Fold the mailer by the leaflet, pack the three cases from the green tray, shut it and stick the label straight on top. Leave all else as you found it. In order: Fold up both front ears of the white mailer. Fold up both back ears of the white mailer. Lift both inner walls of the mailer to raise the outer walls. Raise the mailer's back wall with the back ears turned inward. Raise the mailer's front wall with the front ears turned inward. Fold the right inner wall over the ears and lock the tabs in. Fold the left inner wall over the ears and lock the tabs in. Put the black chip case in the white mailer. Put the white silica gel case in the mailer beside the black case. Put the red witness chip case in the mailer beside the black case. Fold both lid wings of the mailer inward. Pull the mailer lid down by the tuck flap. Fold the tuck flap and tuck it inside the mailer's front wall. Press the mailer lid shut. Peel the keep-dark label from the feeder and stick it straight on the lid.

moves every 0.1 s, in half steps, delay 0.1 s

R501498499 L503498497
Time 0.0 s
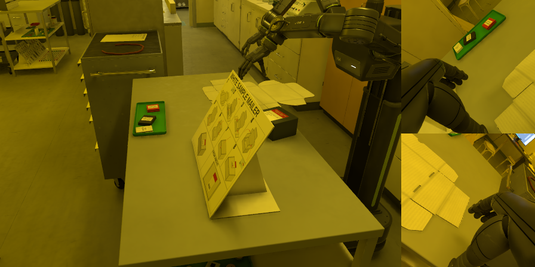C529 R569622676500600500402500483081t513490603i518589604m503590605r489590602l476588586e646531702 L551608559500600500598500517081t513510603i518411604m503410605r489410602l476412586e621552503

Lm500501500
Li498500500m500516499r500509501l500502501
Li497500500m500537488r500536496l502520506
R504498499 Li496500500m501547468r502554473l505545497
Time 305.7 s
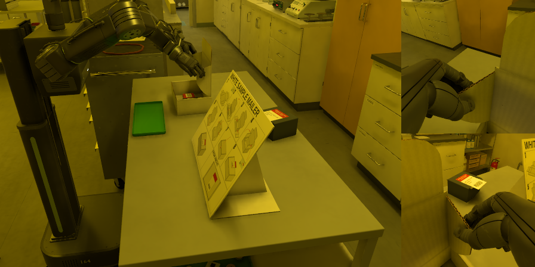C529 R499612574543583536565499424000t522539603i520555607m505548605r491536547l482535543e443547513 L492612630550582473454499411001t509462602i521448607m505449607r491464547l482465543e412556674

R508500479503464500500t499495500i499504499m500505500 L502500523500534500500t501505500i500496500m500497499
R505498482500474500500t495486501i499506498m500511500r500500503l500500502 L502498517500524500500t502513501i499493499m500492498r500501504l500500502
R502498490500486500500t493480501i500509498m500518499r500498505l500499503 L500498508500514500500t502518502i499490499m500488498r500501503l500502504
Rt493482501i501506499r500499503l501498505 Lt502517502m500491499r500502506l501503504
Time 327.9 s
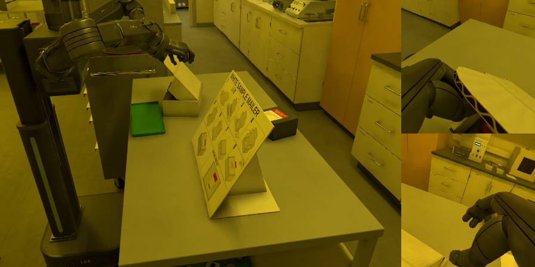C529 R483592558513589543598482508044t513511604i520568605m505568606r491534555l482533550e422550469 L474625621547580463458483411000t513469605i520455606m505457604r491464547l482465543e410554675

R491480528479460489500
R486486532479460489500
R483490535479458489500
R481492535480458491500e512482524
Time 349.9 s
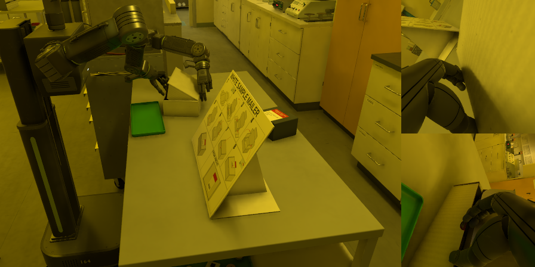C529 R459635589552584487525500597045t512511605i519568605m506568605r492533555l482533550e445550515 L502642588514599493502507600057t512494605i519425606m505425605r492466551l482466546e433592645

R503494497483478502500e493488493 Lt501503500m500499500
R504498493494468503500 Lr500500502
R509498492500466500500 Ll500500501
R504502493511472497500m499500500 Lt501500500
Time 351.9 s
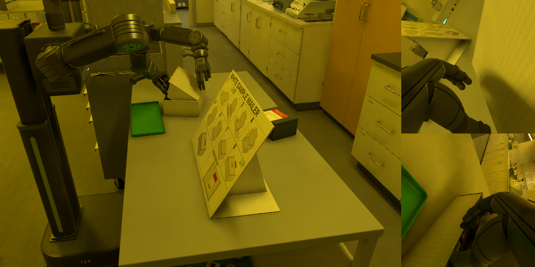C529 R461635588551586501503497600044t511511604i519568605m505567605r492533555l482533550e445554504 L499628590515599494502505600063t513498605i520423606m505423605r492466555l482467550e432584650

L409442523504500502500
Rt504501501 L416464519504500502500
L427490513e469482549
Rm500501500 L452504507
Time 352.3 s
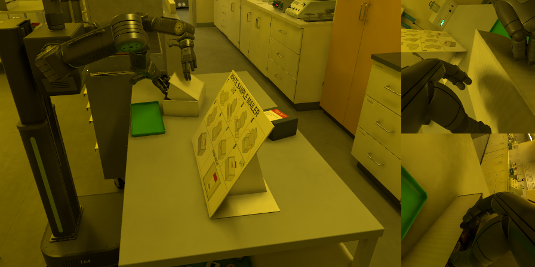C529 R461635589551586501503497600044t511511604i519568605m505567605r492533555l482533550e445554504 L485619593515599498501502600063t513499605i520423606m505423605r492466555l482467550e425576664

hold
Rt504501500 L492502500
hold
Rt504501500 Lt503500500
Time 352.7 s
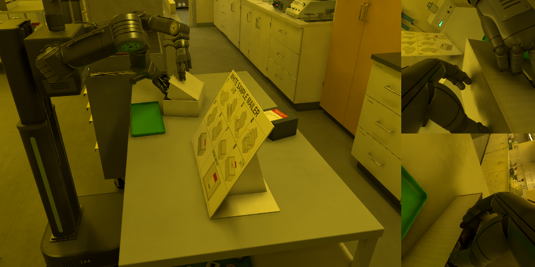C529 R461635589551586501503497600044t512511605i519568605m505568605r492533555l482533550e444554504 L480620594515599498501502600063t510499605i520423606m505423605r492466555l482467550e422575668

R500500500500502500500
R503500500498512510500t505501500 L499502501500504500500
R507500502495522518500 L499504501500506500500t504499500
R507500502495522518500 L497508503t504499499
L493512501t504499499
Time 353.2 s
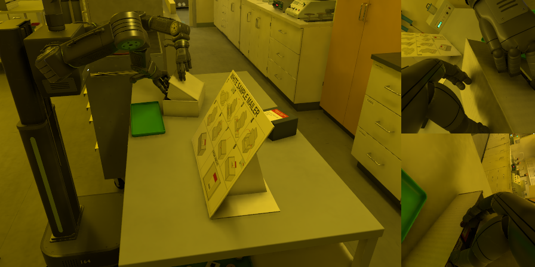C529 R461635588547588497508499600044t512512604i519568605m505568605r492533555l482533550e444552506 L480620594514599498503502600063t511499605i519423606m505423605r492466555l482467550e423575668

R501502499497506494500t505500500l500500501e505500511 L490514501i501500500
R500502497499502482500 L492514500t505500500
R499502499499502482500 L492512500i502501500
Rm500499500l499500501
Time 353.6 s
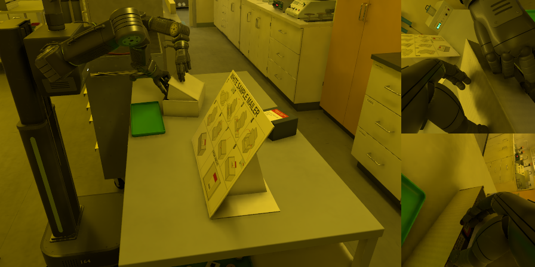C529 R462635589547588493514501599044t513512604i519568605m506568605r492533556l483533550e444551509 L480621594515599497504502600063t511498604i519422605m505423605r492466555l482467550e422576668

Lt506500501
Rt505499501m498499500 Li503502500
R499498499500500500500 L497498500500500500500
Rm498498499 Lt507500501
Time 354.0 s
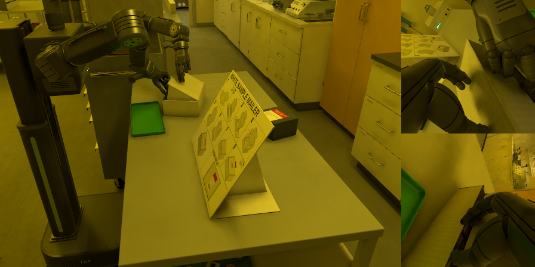C529 R462636588551586492514501599044t512512604i519568605m507569606r492533556l482533551e445552509 L479622594515599498504502600064t511499604i519422605m505423605r492466555l482467550e422576669

Rm497498499 L497500500
Rt505498500
R499500499
Rm498498499
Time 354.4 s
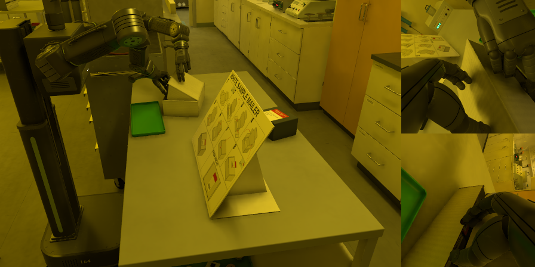C529 R462635588551586491513502599044t513512605i519568605m506568605r492533556l482533551e445551510 L480621594515599497504502600063t513499605i521423605m505423605r492466555l482467550e422576668

Rm498498499
R499500499504502499500t505498500 L492510500i500501500
R499500499507500496500m498498499 L489514500500500503500t504500500
R499500499506498489500 L487520501
R496500498505498482500 L487522501
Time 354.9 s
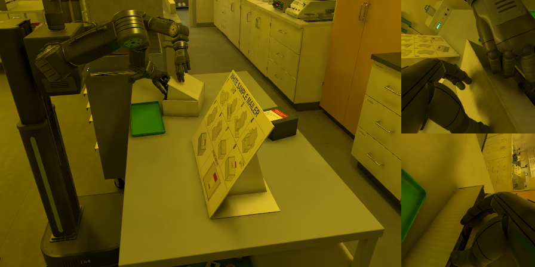C529 R462636588552585493513500599044t512511604i519568605m505567605r492533556l482533551e445552509 L479622594514599498504502600063t513499605i520423605m505423605r492466555l482467550e422576669

R496502498501498480500l500500499 L490518501
R496502498500498483500 L490516501
Rm499500501 Li499500500
Lt504499499
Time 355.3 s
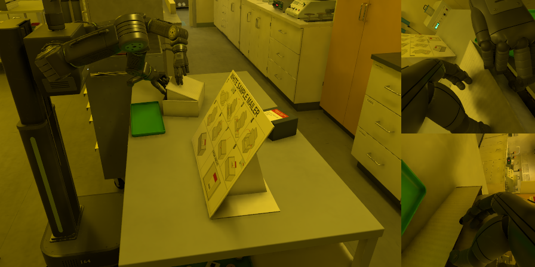C529 R461635588561579494511498599043t513511604i519568605m504566604r492533556l482533550e446555509 L477625595514599498504502600063t513499605i521423605m505423605r492466555l482467550e422577670

Rm499501501 Li499499500
Rm500501501
hold
R494498500t505498501m500502501
R480490497 Lt503500501
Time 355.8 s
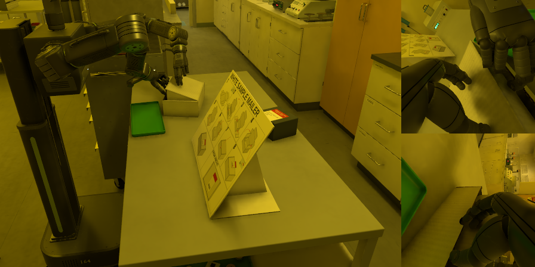C529 R461635588562579494511498599043t513511604i519568605m505566605r492533556l482533550e446556509 L477625595514599498504502600063t514498604i520423605m505423605r492466555l482467550e421578670

R462480495
R444468487t505498500m499502500e489474500
R441466484t500500499m500501500 L497504500499498501500t501500500
R458474487t496501500m501500500 L493516501500498506500t501500500
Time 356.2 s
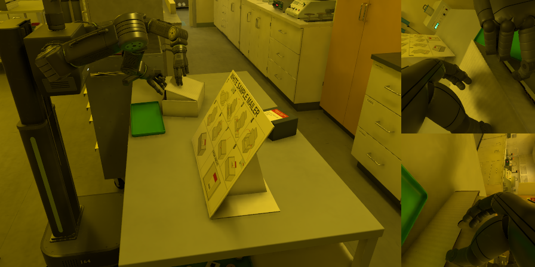C529 R456633587562579495511498599046t517509605i519568605m505568606r492533556l482533550e446554509 L477625594513599498504502600063t515498605i520423605m505423605r492466555l482467550e421578670

Rt496501500 L490528501501498510500t500500501
Rt497501500 L489536500500500508500t500500501
L490536501t500501500
R497500500 L492532500
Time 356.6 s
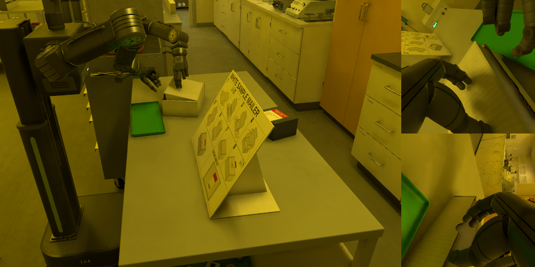C529 R451629586562579495511498599045t513510605i519568605m506568606r492533556l482533550e444551508 L476629595509600498503502600063t514498605i520423605m505423605r492466555l482467550e422580669

L493528501500500500500
L494522500t500501499
L496516498e503504497
L497510500
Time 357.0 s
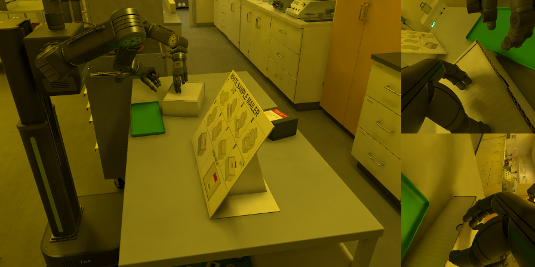C529 R451629586562579495511498599044t513511605i519568605m506568606r492533556l482533550e444551508 L475635595509600498503502600063t513498605i520423605m505423605r492466555l482467550e422582670

hold
hold
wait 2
R502486490501500504500t500504500i500496500m500495500 L500478500t501494500i500505500m501504500
R503474477504500507500t500505500i500495500m500494500 L503452500497498500500t500488500i500510500m500510500
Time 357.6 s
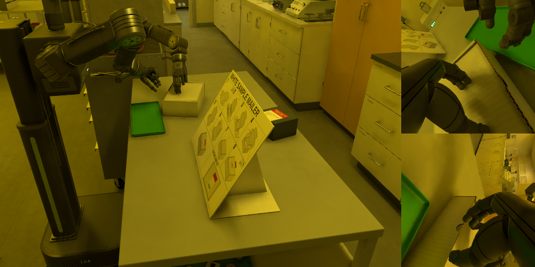C529 R451629586562579495511498599044t513511605i519568605m506568606r492533556l482533550e444551508 L475635595509600498503502600064t512499604i520422605m505423605r492466555l482467550e422582670

R505464468505500511500 L520440501490488495500t500486500i500513500m500512500
R504462463505500511500t500511498i500495499m500495498r500500499 L534450501485478492500t500498500i500504500m500505500
R505462465505500511500t500501500i500499500m500500499r500501500 L548472501479470489500t501483498i500508500m500507499r500500499l500500499
R508464468505500511500 L557488502475466488500t500500501i500502500m500502500r500501500l500501500
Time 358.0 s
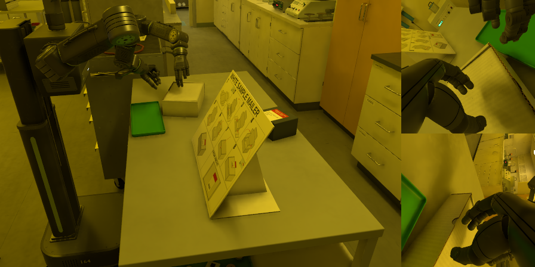C529 R452625581557582497512496599033t513517604i519563605m506562605r492533555l482533550e440547499 L478627595511599494497506600041t513487604i520434605m505433605r492466555l482467550e421580671

R508464468505502514500m500502501 L561496503474466487500t500497500i500504500m500504500l500500501e496518507
R507464466505502514500 L561498503474464487500t501489498i500508499m500508499r500500499l501500500e498514504
R507462466505502514500e458488444 L559498502474464487500t500501500i500501500m500502500r500500501
R507464466505500511500e459500442 L559500502475464485500t500502500
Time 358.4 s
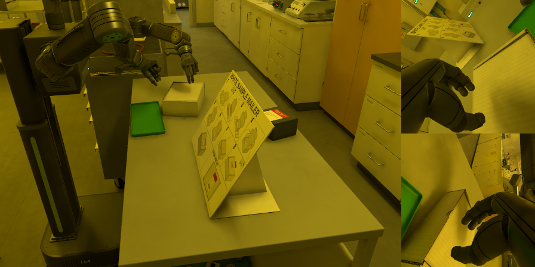C529 R453618575550586499513494599034t513516605i519563605m506563605r492534555l482533550e433543488 L489626595520596483478522595030t513481604i520439605m505438605r492466555l482467550e420582672

R507462466505500511500e462504442 L559498502475464485500t499507501m500497501r500500501
R508464465505500511500e462504448 L559500502475464485500
R507464466505502514500e463506452 L559500502474464487500
R507464466505502514500e465510454 L558500500474464487500
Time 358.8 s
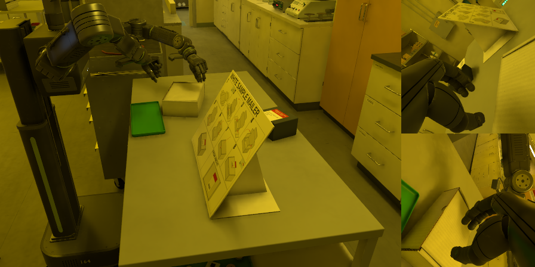C529 R455612569544590502513491599034t513516605i519563605m506563605r492534555l482533550e426543478 L500625595532591474461538584033t513483604i520438605m505438605r492466556l483467550e420585672

R505464468507500513500e467518457 L559500502474464487500
R507464466505500511500e473526457 L559500499475464485500
R505464468505500511500e479538457 L558500497475466485500
R507464466504500513500e483544458 L558498497475466485500
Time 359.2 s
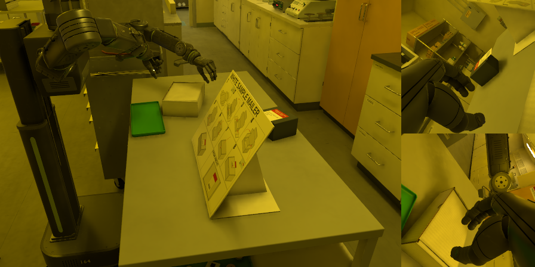C529 R456606564536593505514489598034t513516605i519563605m506563605r492534555l482533550e419546469 L512626595545584468448553566033t513484604i520438605m505438605r492466556l483467550e423585668

R507464466505500514500e484546463 L559498502475464485500
R507464466505500514500e484538468 L562496505475462485500
R505464468507500513500 L562496505476462487500
R505466470505500511500 L556498504476464487500
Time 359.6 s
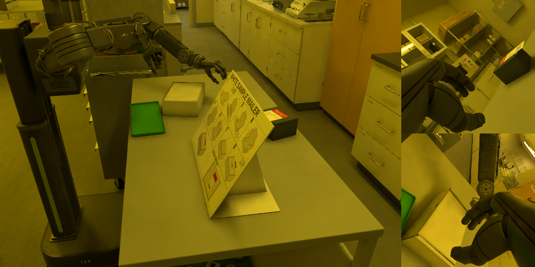C529 R457600558529595508515487598034t513516605i519563605m506563605r492534555l482533550e416553462 L523625594558574466441567545033t513484604i520438605m505438605r492466556l483467550e428578659

R503476480 L538500503
L518500502492486494500
R497496500
hold
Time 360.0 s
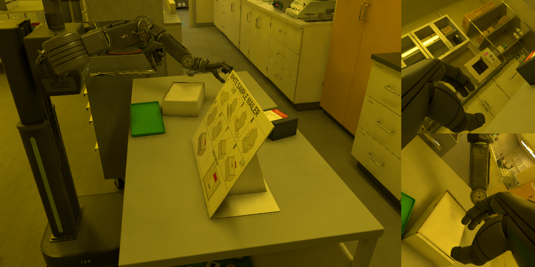C529 R458595553523597511516485598034t513516605i519563605m506563605r492534555l482533550e414556459 L531625595567567469439574528033t513484604i520438605m505438605r492466556l483467550e431580652

L496498501500500500500
hold
hold
hold
hold
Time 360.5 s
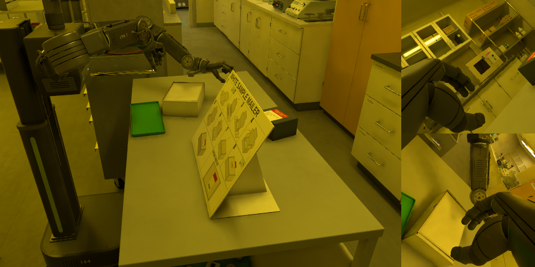C529 R458595554524597511516485598034t513516605i519563605m506563605r492534555l482533550e413556459 L531625595567567469439574528033t513484604i520438605m505438605r492466556l483467550e431580652

L497498503
R497498503
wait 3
B500497500
B500490500
B500479500
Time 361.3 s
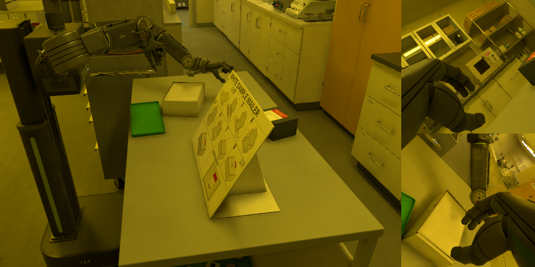C529 R458595553524597510516486598034t513516605i519563605m506563605r492534555l482533550e414556459 L531625595567567469439574527033t513484604i520438605m505438605r492466556l483467550e431580652

L497498494 B500468500
R499500490501502501500 B500458501
R500500492 B500450501
B500444500
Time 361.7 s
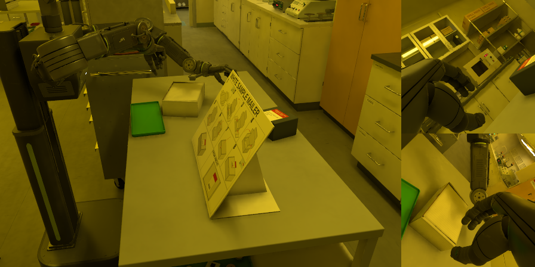C529 R460595539523597510517486598034t513516605i519563605m506563605r492534555l482533550e416556446 L533625580567567469439574527033t513484604i520438605m505438605r492466556l483467550e433580639

B500441500
B500440501
B500441501
B500444500
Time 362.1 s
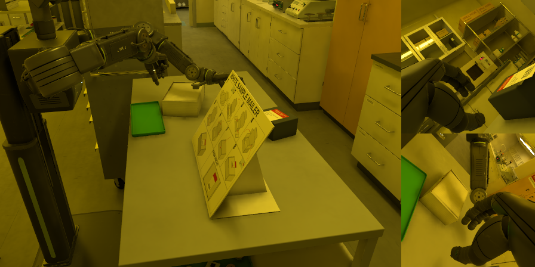C529 R465595513523597511517485597034t513516605i519563605m506563605r492534555l482533550e420556422 L537625555568567469439574527033t513484604i520438605m505438605r492466556l483467550e437580615

B500449500
B500456500
B500465500
B501476500
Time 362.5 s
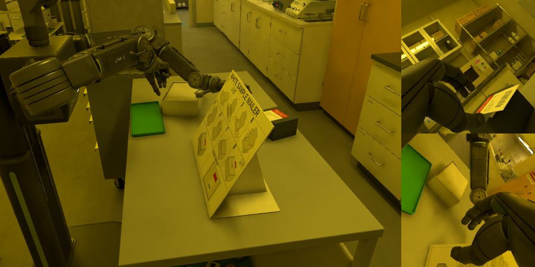C529 R468595492523597511517485597034t513516605i519563605m506563605r492534555l482533550e424556400 L541625533568567469439574528033t513484604i520438605m505438605r492466556l483467550e440580593

B501487501
hold
hold
hold
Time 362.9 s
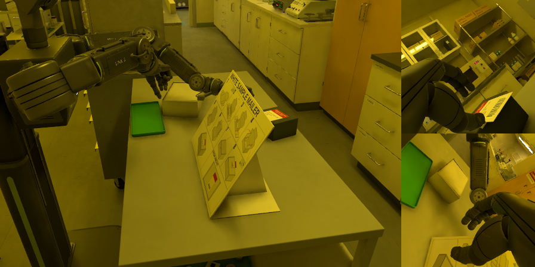C529 R469595488523597510517485598034t513516605i519563605m506563605r492534555l482533550e425556393 L542625530568567469439574527033t513484604i520438605m505438605r492466556l483467550e441580586

hold
hold
hold
hold
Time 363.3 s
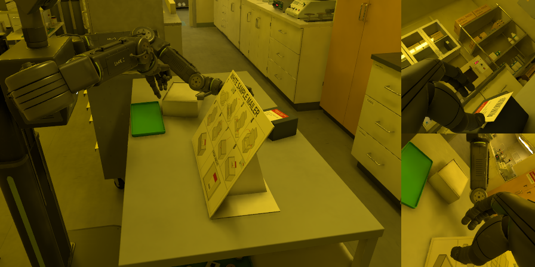C529 R469595487523597511517485597034t513516605i519563605m506563605r492534555l482533550e425556393 L542625529568567469439574527033t513484604i520438605m505438605r492466556l483467550e441580586

hold
hold
hold
hold
L499528499500502500500
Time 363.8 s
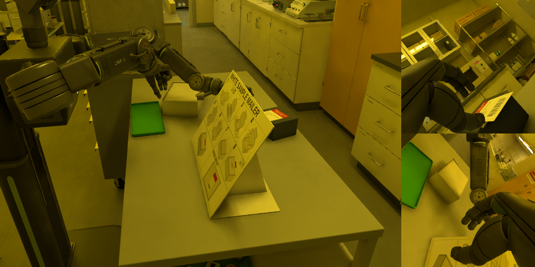C529 R469595488523597511517485598034t513516605i519563605m506563605r492534555l482533550e425556393 L542625530568567469439574527033t513484604i520438605m505438605r492466556l483467550e441580586

L502554496
L516560488500502500500
L532544481
L540524479e510560441
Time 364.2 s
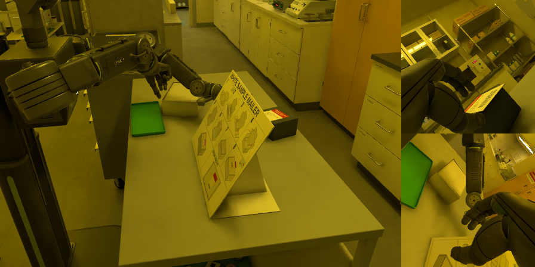C529 R469595488523597510517485598034t513516605i519563605m506563605r492534555l482533550e425556393 L543632528567567469439574528033t513484604i520438605m505438605r492466556l483467550e442587584

L542510480
L527502488
L513500496
hold
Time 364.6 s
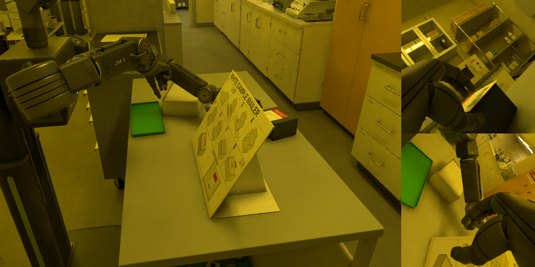C529 R469595488523597511517485598034t513516605i519563605m506563605r492534555l482533550e425556393 L550635525567567468439574528033t513484604i520438605m505438605r492466556l483467550e444595574

hold
L496496501
hold
hold
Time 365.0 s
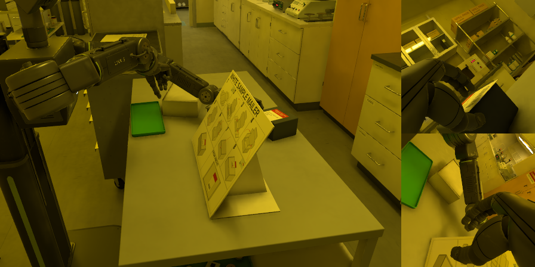C529 R469595488523597511517485598034t513516605i519563605m506563605r492534555l482533550e425556393 L551636525567567469439574528033t513484604i520438605m505438605r492466556l483467550e444596573

L497498503t500497500i500502500m500503500
L500500503t500495500i500505500m500505500
Lt500495500m500505500
Lt500496500i500505500m500505500
